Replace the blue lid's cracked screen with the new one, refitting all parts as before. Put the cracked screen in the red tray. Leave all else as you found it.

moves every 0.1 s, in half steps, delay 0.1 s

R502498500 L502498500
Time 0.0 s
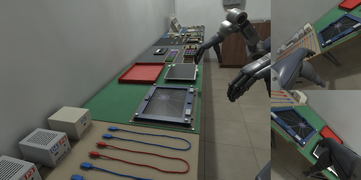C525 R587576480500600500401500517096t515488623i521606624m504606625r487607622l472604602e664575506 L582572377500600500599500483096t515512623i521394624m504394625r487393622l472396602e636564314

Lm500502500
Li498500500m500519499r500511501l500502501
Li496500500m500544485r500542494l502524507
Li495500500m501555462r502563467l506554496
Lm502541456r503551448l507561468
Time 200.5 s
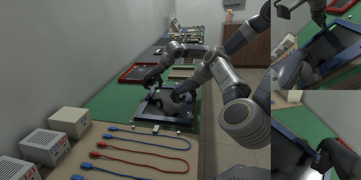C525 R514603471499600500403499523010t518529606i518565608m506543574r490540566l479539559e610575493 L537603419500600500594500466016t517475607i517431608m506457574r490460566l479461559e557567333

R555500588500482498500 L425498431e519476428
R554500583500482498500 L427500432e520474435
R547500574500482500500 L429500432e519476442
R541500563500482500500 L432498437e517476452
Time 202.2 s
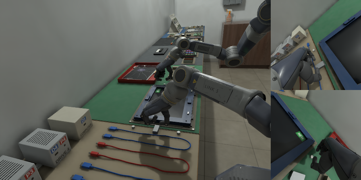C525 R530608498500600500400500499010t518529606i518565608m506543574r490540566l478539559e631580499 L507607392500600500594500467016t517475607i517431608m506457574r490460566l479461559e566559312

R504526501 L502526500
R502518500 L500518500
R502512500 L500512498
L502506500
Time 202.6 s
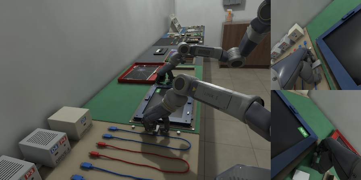C525 R531613498500600500400500499010t518529606i518565608m506543574r490540566l478539559e632580498 L507613392500600500594500467016t517475607i517431608m506457574r490460566l479461559e567561312

R502502498
Ri500500501
hold
Rt500504500i500497501 Lt500496500i500504500
Rt500505500i500496500 Lt500495500i500505500
Ri500496500
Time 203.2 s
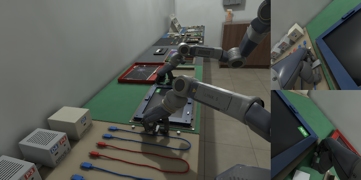C525 R531613498499600500400499499009t517530606i518564607m506543574r490540566l478539559e632581498 L507613392500600500594500467015t517474607i517432607m506457574r490460566l479461559e567561312

Ri500496500 Li500505501
Ri500496501 Li500504501
Ri500498501 Lt500498500i500505500
Rt500499499i500499499m500500499r500500499 Lt500501499i500501499
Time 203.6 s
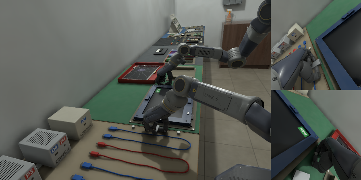C525 R531613498499600500400499499003t517534606i518560607m506543574r490540566l478539559e632581498 L507613392500600500594500467008t517470607i518438608m506457574r490460566l479461559e567561312

Rt501502498i501498498m500500497r500500497l501501498 Lt501498498i501502498m500500498r500500498l500500498
Lt501497498i501503498m500500497r500500497
R502496500t500504499i500497500m500500497r500500497l501501497 L502494498t501495499i501504499m500500497l501500497
R502488500t500503499i500497500m500500497r500500497 L502486498m500500497r500500497
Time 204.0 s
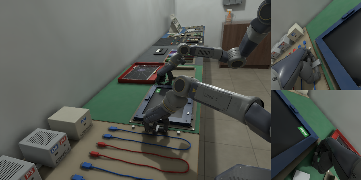C525 R531613498500600500400500499002t518534605i519559606m506543572r490540564l479540557e632581498 L507613392500600500594500467007t518469606i518438607m506457572r490460564l479461558e567561312

R500470498m500500497r500500497l500500498 L502468500i501505499m500500497r500500497l501499498
R495456495500498500500t500501500i500498500m500500497r500500497l500500498 L507454503t500496498m500500497l500500498e485478495
R472464485500484500500m500500497r500501498l500500498 L536460515m500500497r500500497l500500498
R450480472500468500500i500498499m500501499 L566474531
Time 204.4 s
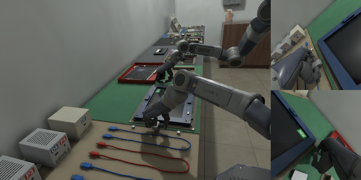C525 R529607497500600500400500497002t518534606i518559608m507544568r490540560l479540555e628577502 L508606393500600500594500467007t518469606i519438608m506457568r490460561l479460555e566558312

R447492470500460500500t500502500i500497499 L584488540i500506497m500500497r500499497l500499498
R452496475500460502500 L590496543e500524522
R461502479500462502500 L588500541e497524526
R473504483500468500500t501504498i501497498 L581500535m500499498r499499498l500499498e496524530
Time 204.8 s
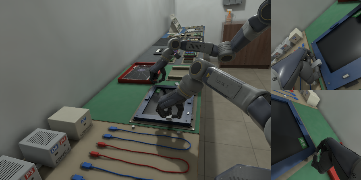C525 R519606492500600500404500472002t517534606i518558608m507544567r490541560l479540554e619571504 L524604400500600500594500467007t518469607i518438608m506457565r491459558l479460553e566562315

R485502491500480500500i501496498m500500499r499501499l500501500 L570500529e495522529
Ri501497498l500501499 L556500525
R502498500500500502500t500503499 L541508518
Rt500502500i500498499l501500500 L526512511
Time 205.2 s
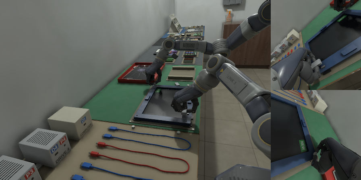C525 R515606490500600500410501457002t518535606i519558608m507544567r490542559l478541553e613568505 L539604407500600500594500467007t518469607i518438608m506456563r490458556l478459551e565567321

Rm500500501r500500501l501499501 L515510507
R502500498t500502499
hold
hold
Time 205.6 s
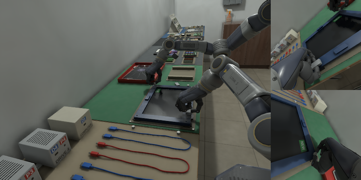C525 R515606490500600500410500457002t518534607i518558608m507544567r490541560l479540554e614568505 L543606409500600500594500467007t518469607i518438608m506456563r490458556l478459551e566569323

hold
R502500500 L500500498500504500500
R500502502 L501504496500506500500
R500504502 L500506498
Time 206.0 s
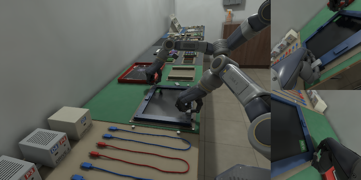C525 R515607490500600500410500457002t518534606i518558608m507544567r490541560l479540554e614568505 L542606409500600500594500465007t518469607i518438608m506456563r490458556l478459551e566568321

R500504500 L500506498
R502506498 L502504500
R502506498 L502504500
L502504498
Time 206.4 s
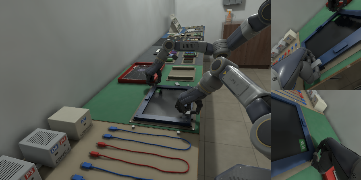C525 R515608490500600500410500457002t518534606i518558608m507544567r490541560l479540554e614569504 L542608409500600500593500464007t518469607i518438608m506456563r490458556l478459551e566568321

hold
hold
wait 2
Rt500501500i500499500 Lt499498499i500503499
Rt500500501i500499500 Lt500501500i500501500
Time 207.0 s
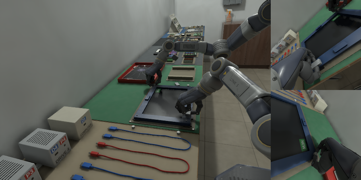C525 R515608490500600500410500457002t518534606i518558608m507544567r490541560l479540554e614569504 L542608409500600500593500464007t518469607i518438608m506456563r490458556l478459551e567568321

Rt500498500i500502500 Lt500502500i500499500
Rt500497500i500503500 L500500500t500503500i500497500
Rt500496501i499504500 Lt500504501i500496500
Rt500497500i499504500 Lt499505500i499494500m500501503r500501502l500501501
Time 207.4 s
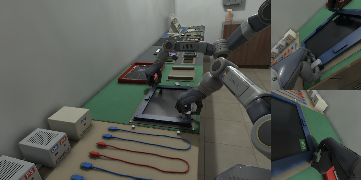C525 R515608490500600500410500457006t518532606i518560608m507544567r490541560l479540554e614569504 L542608409500600500593500464011t518472607i518436608m506456563r490458556l478459551e567569321

Ri499504500m500500501r500500501l500500501 Lt499503500m500500506r500501506l501503503
Rt500499499i500502500 Lm500500506r500501505l500502505
R502498500 Lm500500506
Lm500500505r500500502l500500502
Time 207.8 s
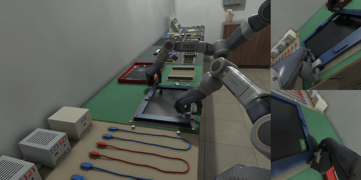C525 R515608490500600500410500457010t518529606i518564608m507544568r490541561l478540555e614569504 L542608409500600500593500464017t517475607i517431608m506456569r490459561l478461555e567569321

L502498498m500500504r500500502l501499503
Rm500499502r500500502l500500501 Lr500500502
R502492498m500499504r500499503l501499503 L502492498r500500502
R502480498m500499505 L502478500r500500502l500500502
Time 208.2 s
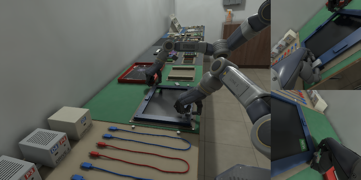C525 R515608490500600500410500457010t518529606i518564608m507544569r490541561l478540555e614569504 L542608409500600500593500464017t517475607i517431608m506456574r490459563l479460558e567569321

R512478502r500499503l501499503 L511476498r500500502
R527488509r500500502l500500502 L528488491500496500500l500501501
R531498510r500500502 L532502490
Rm500501501 L519512495e505500495
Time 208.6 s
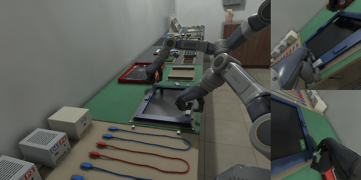C525 R518605491500600500410500457010t518529606i518564608m507543573r490540565l479539559e617570505 L546605408500600500594500466017t517475607i517431608m506456574r490459565l478461560e567569321

L504520499e501498496
L500524498e503500496
R500500500 L502530498e505504497
L504536499e507504497
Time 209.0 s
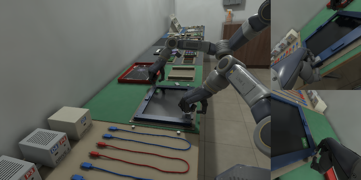C525 R519605492500600500410500457010t518529606i518564608m507544574r490540566l479539559e617570505 L546606408499600501594502466016t517475607i518433605m506456574r490460565l478461560e568569320

R500504500 L507538497i499498506e504504499
R500512500 Li499496508
R500518500 L509526498i498496510
R500522500 L509510498i498495510
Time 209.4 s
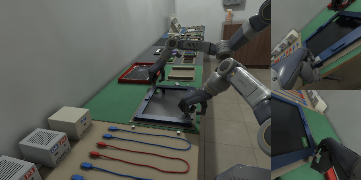C525 R520606492499600500410499457010t518529606i518564607m507544574r490540566l479539559e617570505 L546607408496600503594504467015t517475607i518434602m506456574r490460565l478461560e568569319

R500528500i499502502e502502498 L507498497i498495510
R504534501 L504490499i498495508
R506536501i498504506 L491490502
Ri498506508 L474496509
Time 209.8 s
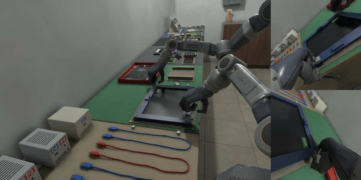C525 R518607491497600499410497457008t518529606i519561602m507544574r490540566l479539559e618570505 L547604408499600501594501466017t517475607i516431612m506456574r490460565l478461560e567569321

R508526501i498507509 L470504511i500498500
R508512501i497508510 L482516507i500500498
R508500501i497509510 L495518503i501503495
R506490501i497510509 L502514502
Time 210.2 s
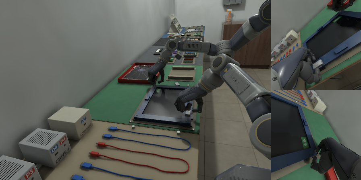C525 R519607491498600499410497457008t518529606i518561605m507544574r490540566l479539559e618570505 L542606409500600500594500466018t517475607i516428612m506456574r490460565l478461560e566569322

R494488497i498510507 L502508500i501502497
R478494488
R476504485i499505501
R487512492i500498497 L502500498
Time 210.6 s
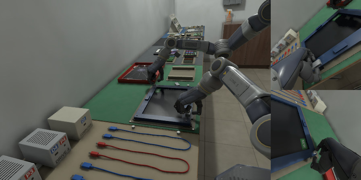C525 R517605491500600500410499457013t518529606i516570613m507544574r490540566l479539559e615569505 L542608409500600500594500466016t517475607i517431608m506456574r490460565l478461560e567569322

R498514498i501494495
R502512498i501494496
R502508498i501496497
hold
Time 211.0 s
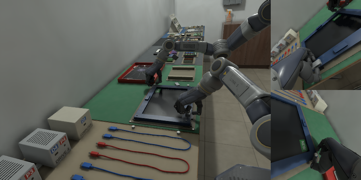C525 R515608490500600500410500457011t517529606i517566609m507544574r490540566l479539559e614569504 L542608409500600500594500466016t517475607i517432608m506456574r490460565l478461560e567569322

hold
hold
Rt500502500i500496500 Lt500497500i500504500
Rt500503500i500495500 Lt500496500i500505500
Li500505500
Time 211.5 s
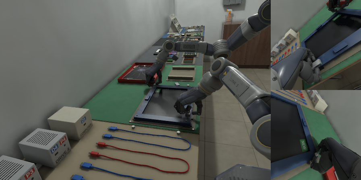C525 R515608490500600500410500457008t517530606i518563608m507544574r490540566l479539559e614569504 L542608409500600500594500466014t517474607i517433608m506456574r490460565l478461560e567569322

Rt500503500i500495500 Lt500497500i500505500
Ri501495500 Li500505500
Ri501495500 Lt500498500i500503500
Rt500499500i500499500 Lt500497499i500500499
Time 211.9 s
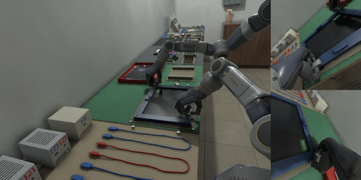C525 R515608490500600500410500457003t517533606i518558608m507544574r490540566l479539559e614569504 L542608409500600500594500466008t517470607i518438608m506456574r490460565l478461560e567569322

Rt500502498i500498498m500500498r500500498l500500499 Lt500499499i500503499
Ri500498498m500500497r500500497l501500497 Lt501498498i501505498m500500497r500500497l501500497
Rt501504498i501496498m500500497
Rm500500497r500500497l501500497 Lt500497499i501506498m500500497r500500497
R502496500t500503499m500500497r500500497 L502498500m500500497r500500497l501499497
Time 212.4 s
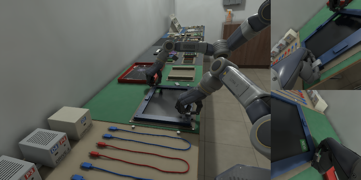C525 R515608490500600500410500457002t518534606i519557608m507544571r490540563l479539557e614569504 L542608409500600500594500466007t518469606i518438608m507456571r490460563l479461557e567569322

Rm500500497l500500498 L502496500m500500497
R502494498m500500497r500500497l500500498 L502494498m500500497r500500497
R502492498 L502494498t500497498m500500497r500499497l500500498
Rm500500497r500501498l500501498
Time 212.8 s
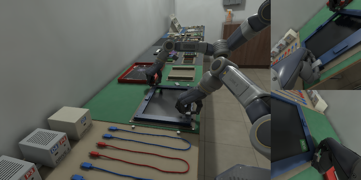C525 R515608489500600500410500457002t518534606i519558608m507544567r490540559l479539554e614569504 L542608409500600500594500466007t518469607i518439609m507456567r490459559l479460554e567569322

Lm500500497l500499498
hold
Rm500500499r500501499l500501499 L502496500m500499499r499499499l500499499
hold
hold
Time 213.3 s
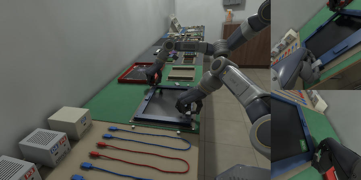C525 R515607489500600500410500457002t518534606i519558608m507544565r490541558l478541552e614569504 L542607409500600500594500466007t518469607i518439609m507456564r490458557l479459552e567569322

Rt500502499i500497498 Lt500498499i501504498
Rt500501500i500499500 Lt500499499i500501499
Rt500499500i500501500 Lt500501500i500499500
Rt500498500i500502500 Lt500502500i500498500
Rt500496500i500504499 L502498498t500503500i500497500
Rt500495500i500504500
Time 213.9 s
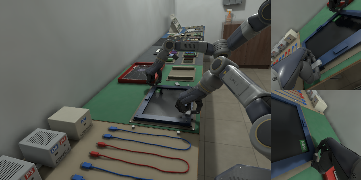C525 R515607490500600500410500457005t518532606i518560608m507544565r490542558l478541552e614569504 L542607409500600500594500466010t518471607i518437609m507455565r489458557l478459552e567569322

Rt499493501i499509500m500499504r500499504l500499503 Lt500500499i499498500m500501504r501502503l501502502
Rt499495500i499507500m500500506 Li500499499m500501506r501503504l501502503
Rm500500506 Lm500501507r500501506l500501505
Rm500500505r500500502l500500502 Lt500499500m500500505l500500504
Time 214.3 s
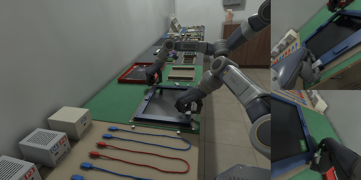C525 R515607490500600500410500457016t517525606i517568608m507544570r490541561l478540555e614569504 L542607409500600500594500466011t518471606i518435608m507456570r490461561l479461555e567569322

Rm499500504r500500502 Lm500500504r500499503l500500503
Rl500500502 Lr500500502
Rr500500502 Lr500500502l500500502
Rr500500502l500500502
R504494501l501499503 L498496500r500500501
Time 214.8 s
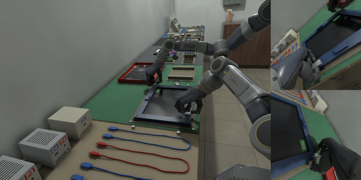C525 R515607489500600500410500457016t517525606i517568608m506544574r490541564l478540557e614569504 L542607409500600500594500466010t518471607i518435608m507456574r490460565l478461559e567569322

R514484501500502500500r500500502 L486484497
R530474504500506500500 L471474495500504500500l501500500
R560480507500512500500e551520508 L439480489500510500500e483468481
R582492509500518500500e576536498 L413492484500514500500e481460472
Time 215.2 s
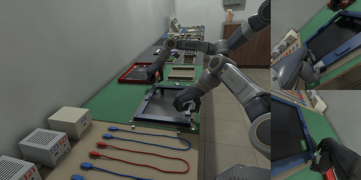C525 R518604490500600500409500459016t517525606i517568608m506544574r491540566l479539560e617569505 L539604409500600500594500465011t518472607i518435608m507456574r490460566l478461560e566568322

R590500509500522500500e580544484 L404498482502514500500e482462476
R586500508500522500500e576542474 L402498482502514500500e483464483
R576498508500522498500 L402498482500514502500e479464490
R564500506500522498500 L403498484500516502500e476464498
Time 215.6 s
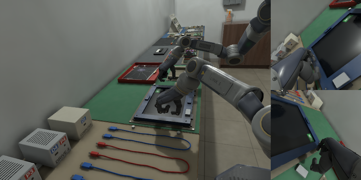C525 R536603492499600500404499473016t517525606i517568608m506544574r491540566l479539560e634578502 L519603405501600500590499456010t518471607i518435608m507456574r490460566l479461559e561559317

R552506506500520498500 L407500485502516500500e475468501
R538510505498516498500 L411498485502514500500e474470507
R522506502500510498500 L421498485500514502500
R508502500 L435500488500514502500
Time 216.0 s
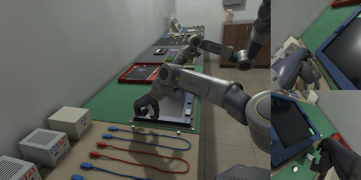C525 R548605494500600500401500489016t517525606i517568608m506544574r491540566l479539560e644585493 L496603401501600500583499444010t518471607i518435608m507456574r490460566l479461559e554550318

R502500500500500500500 L449504490502514502500
L463506493502512502500
L480504496
L496502497500502500500
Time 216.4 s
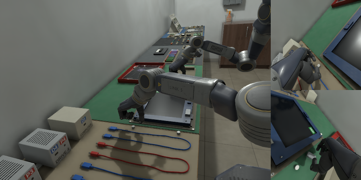C525 R548605494500600500401500490016t517525606i517568608m506544574r491540566l479539560e644585493 L486604400500600500578500437010t518471607i518435608m507456574r490460566l479461559e552549320

L502500498
hold
hold
R503516496500498500500 L502518500
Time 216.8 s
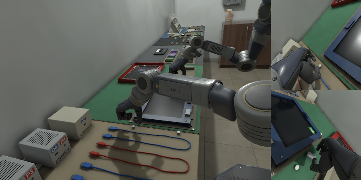C525 R548605494500600500401500489016t517525606i517568608m506544574r491540566l479539560e644585493 L485605399500600500577500436010t518471607i518435608m507456574r490460566l479461559e552549320

R505534497 L502536500
R504536499500498500500 L502536500e500510508
R502526498 L502526500
R502518498 L502516500
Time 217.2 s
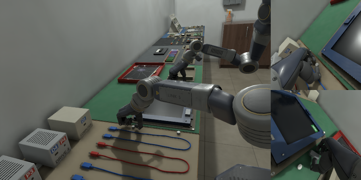C525 R548612493500600500401500488016t517525606i517568608m506544574r491540566l479539560e646587489 L485612399500600500577500436010t518471607i518435608m507456574r490460566l479461559e553552321

R502512500 L502512498
R502506500
L502502498
hold
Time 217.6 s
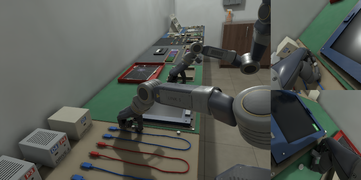C525 R548613493500600500401500488016t517525606i518568607m506544574r491540566l479539560e646587488 L485613399500600501577500436010t518471606i518435607m507456574r490460566l479461559e553553321

Ri499500500
Rt501504500i500496500 Lt500496500i500504501
Rt500505500 Lt500495500
Ri500496501 Li500505500
Rt500503500i500496501 Li501505500
Ri500496501 Li501505500
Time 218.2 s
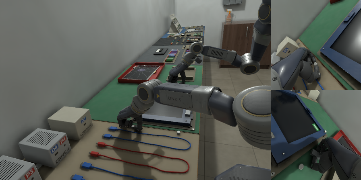C525 R548613493500600500401500488011t517529606i518565607m506544574r491540566l479539560e646587488 L485613399500600501577500436004t518467606i518439608m507456574r490460566l479461559e553553321

Rt500502500i500495500 Lt500503500i500501500
Rt500498500i500499500 Lt500500499i500501499m500500499r500500499l500500499
Rt500501499i500498499m500500499r500500499l500500499 Lt500497498i500502498m500500497r500500497l500500497
Rt501503498i501497498m501500497r500500497l500500497
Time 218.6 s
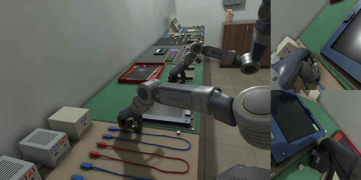C525 R548613493500600500401500488009t517529606i518562607m506544574r491540566l479539560e646587488 L485613399500600501577500436004t518467606i519442607m507456574r490460565l479461559e553553321

R504496501l501500497 L502494500t501496498i501503499m500500497r500500497l501500497
R504486501t501504499i501496499m500500497r499500497 L502486500m500500497r500500497l501499498
R502468500m500500497r499500497l501501497 L502470500t500498500i500503500m500500497l501499498
R503456493500502500500i500495499m500500497 L503458505500504500500t500499500i500502500m500500497r500500497l500500498
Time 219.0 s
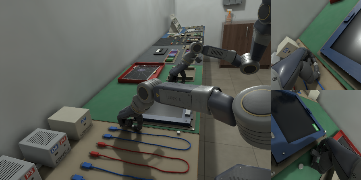C525 R549611493500600500401500488007t518531606i518562607m506544570r490540563l479539557e646587490 L485612399500600500577500436002t518466605i519442607m507456570r490460561l479460555e553552321

R512462468500508500500t500504498m500500497r500500497 L509464526500516500500m500500497r500499498l500499498
R521476441500518500500m500500497r500501497l500500498 L516478548500530500500m500500499l500500499
R529488420500524500500e512526437 L515490552500540500500r500499500l500500501
R533496412500528500500m500500497r500501497l500500498e515528419 L516498548500542502500
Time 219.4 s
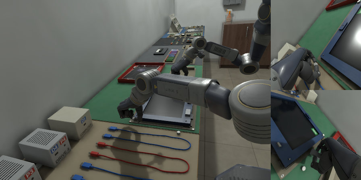C525 R552605485500600500400500497007t518531606i518562608m506544566r490541559l479540554e647590483 L487605406500600500566500425002t518466606i519442608m507456567r490459559l479459553e549549325

R530498416500528500500 L513502539500538502500
R526498426500528500500 L511504530500534500500
R524500437500528500500m500501499r500501499l500501499 L505502515502520500500
R520502449500528500500e512504394 L503500505
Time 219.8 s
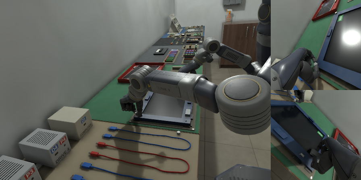C525 R557604469500600500401500516007t518531606i518562608m506544564r490541557l479540552e649594466 L489606414500600500545500411002t518466606i519442608m507456567r490459560l479460555e547549329

R515506464500522500500 L502498498500500500500e496494501
R512514478502514498500e514490425
R508512491502508498500e509492451
Re503496484 L502500502
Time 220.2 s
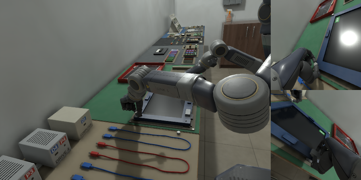C525 R560606460500600500406500533007t518531606i518562608m506545563r490542556l478541551e652593443 L489606414500600500543500410002t518466606i519442608m507456567r490459560l479460555e547549330

R504502501
hold
hold
hold
